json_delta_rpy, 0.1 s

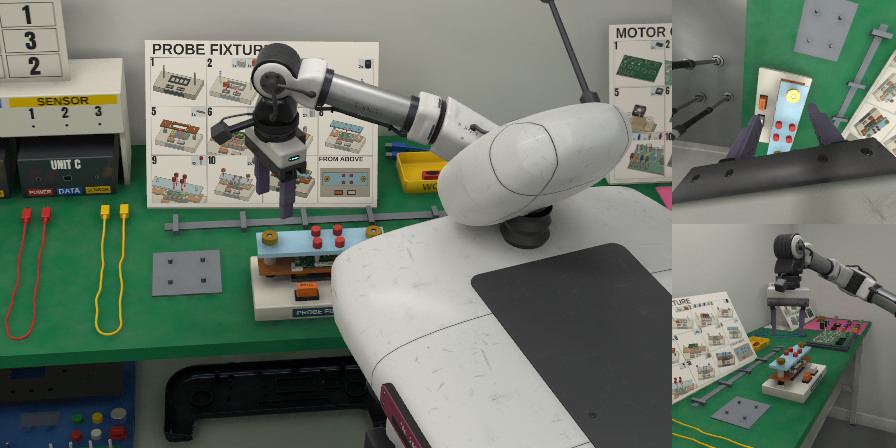R 706 99 195, 1 1 -100, 99 17 1, 64. Camera -642 568 1205, 74 -32 -60, -37 -93 3

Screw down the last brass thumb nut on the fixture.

{"arm": {"position": {"x": -6.8, "y": -1.1, "z": 6.3}, "grip": 0.64}}
